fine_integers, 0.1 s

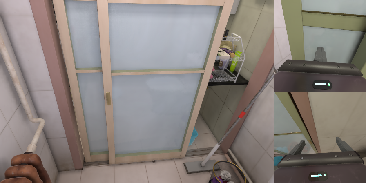R 494 -398 1197, 83 0 -56, 0 -100 0, 109. L 744 600 1343, 99 10 0, 10 -99 0, 0. Camera 1818 21 1556, -82 14 -56, 13 99 4
49386,-39827,119744,-27768,-9,-14649,10905,74437,60020,134299,-21703,-1146,-21683,0

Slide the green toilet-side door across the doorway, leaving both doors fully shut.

49614,-39975,119568,-27792,0,-14600,10905,75709,56538,134462,-21887,-780,-21874,500
